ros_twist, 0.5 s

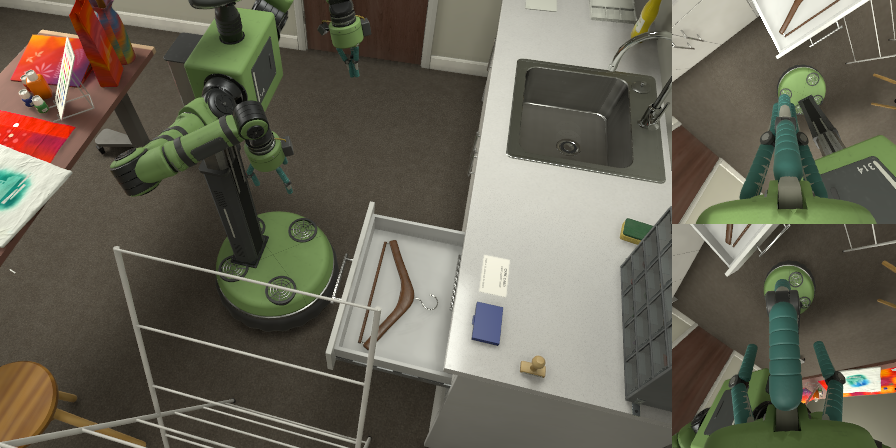R 280 -344 648, 7 14 -99, -8 -99 -15, 89. L 382 37 689, 22 -14 -97, -5 -99 13, 2. Camera 671 -1089 1638, -18 54 -82, 96 26 -4

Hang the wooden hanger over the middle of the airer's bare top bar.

right_twist: {linear: {x: 0.121, y: -0.070, z: -0.153}, angular: {x: 0.12, y: 0.00, z: -0.17}}
right_gripper: {position: 0.089}
left_twist: {linear: {x: -0.002, y: 0.001, z: -0.224}, angular: {x: -0.17, y: -0.04, z: -0.14}}
left_gripper: {position: 0.000}
